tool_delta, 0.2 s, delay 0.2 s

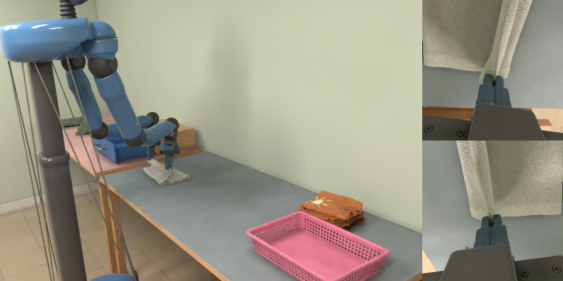R -262 677 2076, -14 99 -9, 83 17 54, 5. L -384 678 2270, -14 99 -8, -83 -16 -53, 4. Base. Camera 759, -2 25 97, 100 6 0

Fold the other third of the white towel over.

R498529510503499500495 L502471509496501500496 B500500500
